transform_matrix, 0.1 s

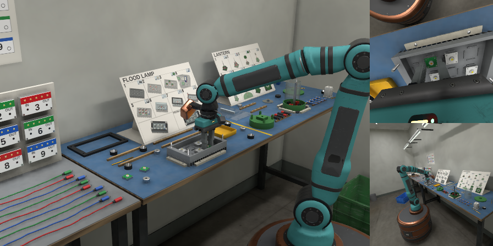R 459 162 36, 0 0 -100, 4 100 0, 27. Base. Camera -509 1401 730, 62 -70 -36, -75 -66 1
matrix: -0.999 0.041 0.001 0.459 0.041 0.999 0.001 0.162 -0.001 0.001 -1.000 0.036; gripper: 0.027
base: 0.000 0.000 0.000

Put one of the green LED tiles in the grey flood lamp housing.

matrix: -0.999 0.041 -0.006 0.459 0.041 0.999 -0.005 0.162 0.006 -0.005 -1.000 0.036; gripper: 0.042
